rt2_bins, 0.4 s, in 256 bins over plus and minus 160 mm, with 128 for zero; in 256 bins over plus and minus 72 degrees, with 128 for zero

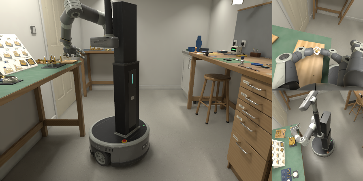R 500 81 936, 53 -59 -61, -72 -69 5, 19, tips 0 -24 158, 30 109 169, 0 18 160, -30 110 169. Base. Camera -1003 1206 1130, 53 -79 -30, -83 -55 0

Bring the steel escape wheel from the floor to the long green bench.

0 128 129 124 128 128 128 249 128 128 128 128 128 128 128 128 128 128 128 128 128 128 128
